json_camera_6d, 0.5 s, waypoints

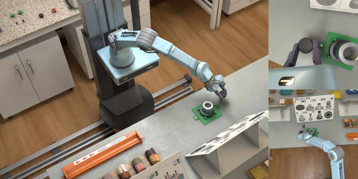R 471 34 1933, 64 72 26, -57 67 -47, 39. Camera 1649, -8 -62 -78
{"arm": {"position": [0.471, 0.034, 1.933], "rotation": [0.517, -0.156, -0.842, -0.569, 0.672, -0.474], "gripper": 0.039}}

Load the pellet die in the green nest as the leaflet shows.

{"arm": {"position": [0.406, 0.022, 1.857], "rotation": [0.457, -0.096, -0.884, -0.670, 0.616, -0.413], "gripper": 0.030}}
